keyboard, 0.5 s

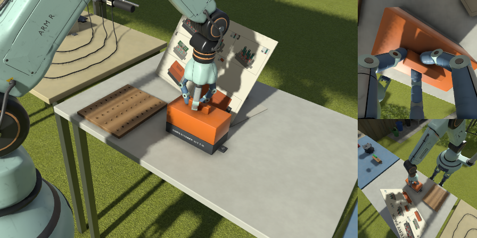R 84 546 805, -4 100 3, 80 5 -60, 21, tips 0 -27 147, 14 6 141, -13 6 141. Base. Camera 662, 4 60 80, 100 -6 0

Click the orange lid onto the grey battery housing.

> f12 x15 thumb 0 -8 2
